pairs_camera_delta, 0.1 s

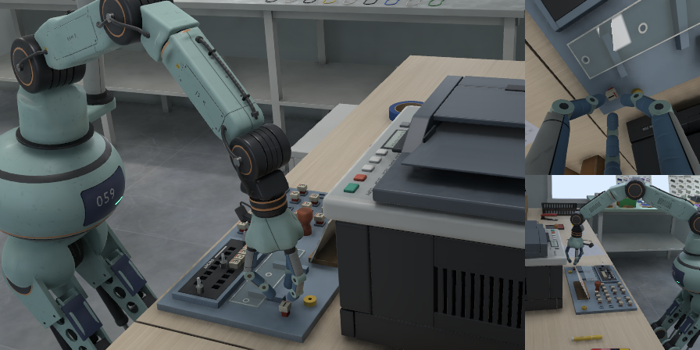R 35 191 1347, 16 91 39, 98 -19 4, 27, tips 0 -21 146, 19 11 146, -19 11 146. Base. Camera 811, -9 -90 -42

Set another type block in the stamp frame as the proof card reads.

position x=+0 y=+1 z=+2 rotation rx=+3.6 ry=+24.5 rz=+8.1 grip=-1 thumb thumb_x=+0 thumb_y=-1 thumb_z=+0 index index_x=+0 index_y=+0 index_z=+0 middle middle_x=+0 middle_y=+0 middle_z=+0 | base forward=+0 left=+0 turn_left=+0.0
